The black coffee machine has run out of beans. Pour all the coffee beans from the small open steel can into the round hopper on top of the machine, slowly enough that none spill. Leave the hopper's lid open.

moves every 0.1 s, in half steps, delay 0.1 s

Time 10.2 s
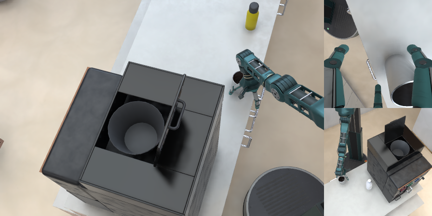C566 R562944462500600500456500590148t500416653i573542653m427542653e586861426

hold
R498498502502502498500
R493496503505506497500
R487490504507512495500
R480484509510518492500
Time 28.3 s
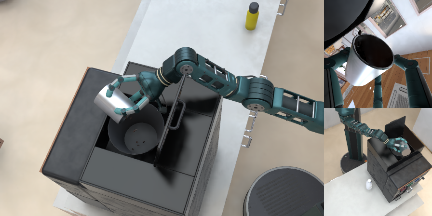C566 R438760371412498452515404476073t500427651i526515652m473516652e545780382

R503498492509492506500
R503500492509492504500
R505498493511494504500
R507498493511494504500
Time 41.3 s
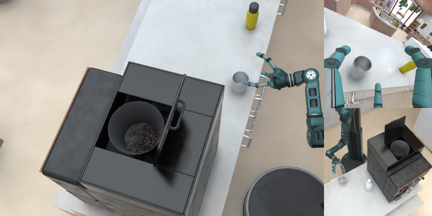C566 R569907473428533561564499577141t500421653i568539652m432539653e623896386

hold
hold
hold
hold
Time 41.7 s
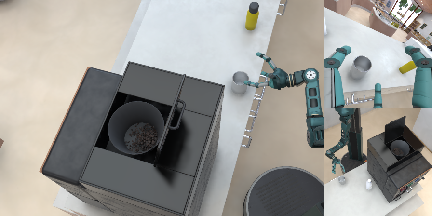C566 R569907473428533561564499577141t500421653i568539652m432539653e623896386

done
